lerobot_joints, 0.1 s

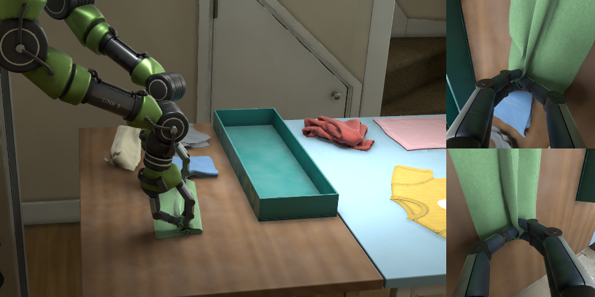R joints -9 -19 82 2 -77 8, 314 -189 30, 44 0 -90, 90 0 44, 0, tips 0 -12 143, 12 1 145, -12 3 146. L joints -41 -6 71 10 -76 38, 332 27 31, 43 0 -90, -90 0 -43, 0, tips 0 6 146, 12 -6 147, -12 -8 146. Torso joints 835. Base. Camera 127 -1543 788, 18 90 -39, 98 -18 4
{"right_j1.pos": -9.1, "right_j2.pos": -18.9, "right_j3.pos": 81.9, "right_j4.pos": 2.3, "right_j5.pos": -77.0, "right_j6.pos": 8.2, "right_grip.pos": 0, "right_thumb_x.pos": 0.0, "right_thumb_y.pos": -12.3, "right_thumb_z.pos": 143.4, "right_index_x.pos": 11.5, "right_index_y.pos": 0.6, "right_index_z.pos": 145.5, "right_middle_x.pos": -11.5, "right_middle_y.pos": 2.9, "right_middle_z.pos": 146.0, "left_j1.pos": -41.2, "left_j2.pos": -6.3, "left_j3.pos": 71.5, "left_j4.pos": 10.0, "left_j5.pos": -76.2, "left_j6.pos": 37.9, "left_grip.pos": 0, "left_thumb_x.pos": 0.0, "left_thumb_y.pos": 5.6, "left_thumb_z.pos": 145.6, "left_index_x.pos": 11.5, "left_index_y.pos": -5.9, "left_index_z.pos": 147.0, "left_middle_x.pos": -11.5, "left_middle_y.pos": -8.4, "left_middle_z.pos": 145.9, "t1.pos": 835.1, "forward.pos": 0.0, "left.pos": 0.0, "turn_left.pos": 0.0}

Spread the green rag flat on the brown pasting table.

{"right_j1.pos": -8.4, "right_j2.pos": -16.9, "right_j3.pos": 80.6, "right_j4.pos": 2.2, "right_j5.pos": -79.3, "right_j6.pos": 7.6, "right_grip.pos": 0, "right_thumb_x.pos": 0.0, "right_thumb_y.pos": -3.8, "right_thumb_z.pos": 140.0, "right_index_x.pos": 11.5, "right_index_y.pos": -6.4, "right_index_z.pos": 141.8, "right_middle_x.pos": -11.5, "right_middle_y.pos": -4.8, "right_middle_z.pos": 142.1, "left_j1.pos": -39.4, "left_j2.pos": -4.5, "left_j3.pos": 69.7, "left_j4.pos": 10.3, "left_j5.pos": -77.6, "left_j6.pos": 36.2, "left_grip.pos": 0, "left_thumb_x.pos": 0.0, "left_thumb_y.pos": -8.6, "left_thumb_z.pos": 139.1, "left_index_x.pos": 11.5, "left_index_y.pos": 5.5, "left_index_z.pos": 141.9, "left_middle_x.pos": -11.5, "left_middle_y.pos": -0.5, "left_middle_z.pos": 142.8, "t1.pos": 835.1, "forward.pos": -0.1, "left.pos": 0.0, "turn_left.pos": 0.0}
